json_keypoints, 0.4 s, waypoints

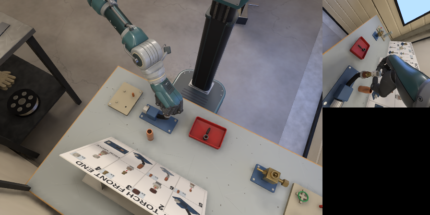R 521 35 148, 33 -2 -94, 5 100 0, 6, tips 18 31 107, 18 60 108, 7 44 65, -10 42 58, -22 41 52. Camera 801 180 863, -36 -21 -91, -50 86 -1
{"arm": {"points": [481.5, 36.5, 260.9, 520.3, 21.8, 147.6, 521.5, 47.6, 147.6], "thumb": [17.5, 31.1, 106.5], "index": [18.0, 60.0, 108.1], "middle": [6.6, 44.0, 64.7], "ring": [-10.0, 42.3, 57.6], "little": [-21.6, 41.5, 52.1]}}

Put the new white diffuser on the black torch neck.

{"arm": {"points": [481.3, 36.7, 250.9, 520.4, 24.0, 137.6, 521.4, 45.8, 137.6], "thumb": [17.2, 32.5, 105.5], "index": [18.6, 55.0, 106.4], "middle": [6.6, 44.3, 63.9], "ring": [-10.1, 42.5, 57.2], "little": [-21.0, 40.6, 51.7]}}
